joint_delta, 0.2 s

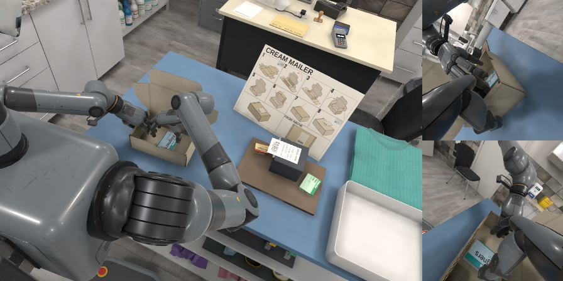R joints 29 33 -38 100 70 -72 -45, 513 -49 939, 0 0 -100, 1 100 0, 75, tips 17 2 123, 28 91 125, 6 97 125, -17 91 121. L joints 34 52 -63 106 62 -32 -40, 536 67 902, 35 -6 -93, -5 100 -8, 35, tips 17 -21 124, 26 -72 125, 6 -72 125, -13 -40 67. Torso joints 787. Base. Camera -105 -315 1767, 62 10 -78, 31 -94 12

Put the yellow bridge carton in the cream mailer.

R499536541560523467548505t500500500i500500500m500508497r500500500 L501490491495488489504502t500501499i500501500m500495501r500500501 B500500500
